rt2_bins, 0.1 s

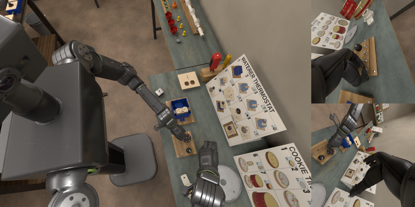R 464 -170 314, 50 -4 -87, 9 100 0, 81, tips 13 -10 103, 18 89 104, 3 90 105, -11 90 102, -24 88 86. L 402 -6 19, 11 6 -99, -50 86 0, 0, tips 14 -29 90, 16 -46 92, 5 -38 53, -8 -34 49, -17 -32 48. Base. Camera 289 -184 953, 3 40 -92, 98 -20 -6

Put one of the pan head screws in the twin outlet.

0 128 128 128 128 128 128 0 128 128 128 128 128 128 128 128 128 128 128 128 128 128 128 128 128 130 128 128 128 255 128 128 128 128 128 128 128 128 128 128 128 128 128 128 128 128 128 128
